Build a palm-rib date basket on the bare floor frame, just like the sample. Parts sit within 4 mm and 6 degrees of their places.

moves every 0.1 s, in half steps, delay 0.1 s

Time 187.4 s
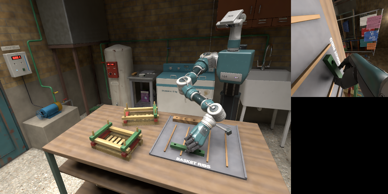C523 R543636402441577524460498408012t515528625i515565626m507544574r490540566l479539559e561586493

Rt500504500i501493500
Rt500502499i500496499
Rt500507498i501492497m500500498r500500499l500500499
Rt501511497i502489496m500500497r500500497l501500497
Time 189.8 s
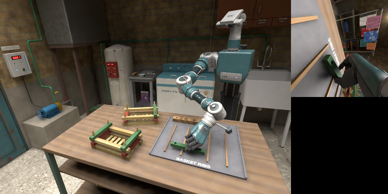C523 R542632402441577524460498408009t515529624i516561626m507544565r491540559l480538554e559583493

R449454555500518498500
R432460570500526500500
R426468578500530500500e459484546
R424472580500532498500e461484546
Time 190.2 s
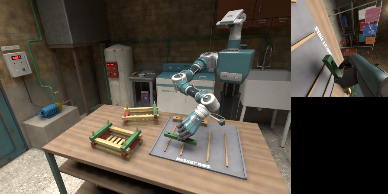C523 R531623414445577532448499415009t515529624i516561626m507544565r491540559l480538554e551580502

R424474580498532498500e466488544
R424478580498534498500e470490544
R424478580498536500500
R424478580500536500500
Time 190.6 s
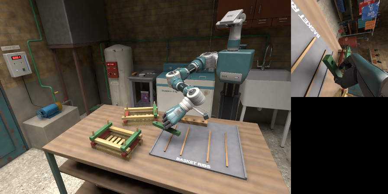C523 R516619430455579542430499428009t515529624i516561626m507544565r491540559l480538554e544577511

R424478580500536500500
R421478582498536498500
R421478582498538500500e482484535
R421476582498538500500
